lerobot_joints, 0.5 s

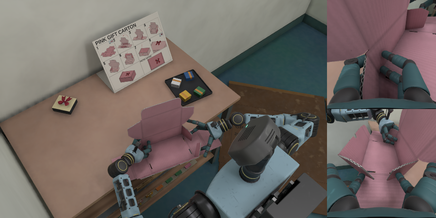R joints -10 67 -17 132 106 -30 22, 378 -98 853, 32 87 -37, 95 -28 17, 112, tips 18 -95 112, 19 94 113, -19 42 134, -19 -48 132. L joints 16 30 -17 98 88 -62 20, 515 87 827, 30 -87 -39, -95 -25 -17, 2, tips 19 7 128, 19 -11 128, -19 -12 129, -19 3 124. Torso joints 601. Base. Camera -102 502 2072, 46 -39 -79, -63 -78 2
{"right_j1.pos": -10.2, "right_j2.pos": 67.1, "right_j3.pos": -17.2, "right_j4.pos": 132.0, "right_j5.pos": 106.2, "right_j6.pos": -30.1, "right_j7.pos": 22.3, "right_grip.pos": 100, "right_thumb_x.pos": 18.3, "right_thumb_y.pos": -94.7, "right_thumb_z.pos": 112.4, "right_index_x.pos": 18.6, "right_index_y.pos": 93.9, "right_index_z.pos": 113.3, "right_middle_x.pos": -18.6, "right_middle_y.pos": 42.2, "right_middle_z.pos": 133.6, "right_ring_x.pos": -18.6, "right_ring_y.pos": -48.2, "right_ring_z.pos": 131.8, "left_j1.pos": 15.6, "left_j2.pos": 30.0, "left_j3.pos": -17.1, "left_j4.pos": 98.4, "left_j5.pos": 87.9, "left_j6.pos": -62.3, "left_j7.pos": 20.3, "left_grip.pos": 2, "left_thumb_x.pos": 18.9, "left_thumb_y.pos": 7.3, "left_thumb_z.pos": 127.6, "left_index_x.pos": 18.6, "left_index_y.pos": -11.0, "left_index_z.pos": 128.1, "left_middle_x.pos": -18.6, "left_middle_y.pos": -11.5, "left_middle_z.pos": 128.6, "left_ring_x.pos": -18.6, "left_ring_y.pos": 3.4, "left_ring_z.pos": 124.3, "t1.pos": 601.2, "forward.pos": 0.0, "left.pos": 0.0, "turn_left.pos": 0.0}

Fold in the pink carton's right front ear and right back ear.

{"right_j1.pos": -15.4, "right_j2.pos": 67.2, "right_j3.pos": -20.3, "right_j4.pos": 139.6, "right_j5.pos": 67.5, "right_j6.pos": -18.0, "right_j7.pos": 52.6, "right_grip.pos": 100, "right_thumb_x.pos": 18.3, "right_thumb_y.pos": -94.3, "right_thumb_z.pos": 112.8, "right_index_x.pos": 18.6, "right_index_y.pos": 94.5, "right_index_z.pos": 112.8, "right_middle_x.pos": -18.6, "right_middle_y.pos": 46.8, "right_middle_z.pos": 130.6, "right_ring_x.pos": -18.6, "right_ring_y.pos": -49.0, "right_ring_z.pos": 130.4, "left_j1.pos": 15.4, "left_j2.pos": 29.6, "left_j3.pos": -17.5, "left_j4.pos": 97.3, "left_j5.pos": 87.6, "left_j6.pos": -62.0, "left_j7.pos": 19.5, "left_grip.pos": 0, "left_thumb_x.pos": 18.9, "left_thumb_y.pos": 6.5, "left_thumb_z.pos": 127.4, "left_index_x.pos": 18.6, "left_index_y.pos": -4.2, "left_index_z.pos": 125.3, "left_middle_x.pos": -18.6, "left_middle_y.pos": -4.2, "left_middle_z.pos": 125.7, "left_ring_x.pos": -18.6, "left_ring_y.pos": 3.9, "left_ring_z.pos": 125.5, "t1.pos": 600.3, "forward.pos": 0.0, "left.pos": 0.0, "turn_left.pos": 0.0}
